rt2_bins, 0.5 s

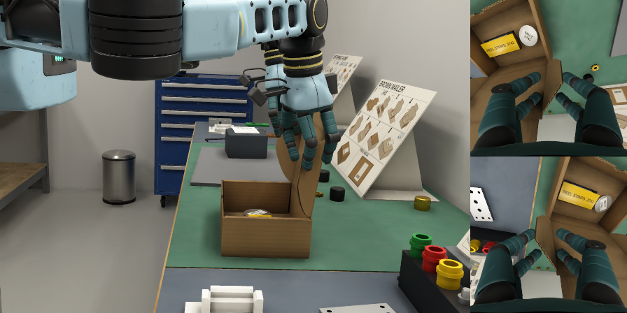R 545 -127 186, 18 14 -97, -29 95 8, 29, tips 18 -26 131, 19 19 131, -19 21 131, -19 -20 131. L 546 120 186, 18 -14 -97, 30 95 -8, 29, tips 19 26 131, 19 -19 131, -19 -20 131, -19 20 131. Base. Camera 383 -914 357, 5 97 -22, 100 -4 4

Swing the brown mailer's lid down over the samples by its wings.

0 119 116 126 164 147 177 197 128 131 128 128 128 128 128 128 128 128 128 128 119 140 126 91 149 80 197 128 123 128 128 128 128 128 128 128 128 128 128 128 128 128
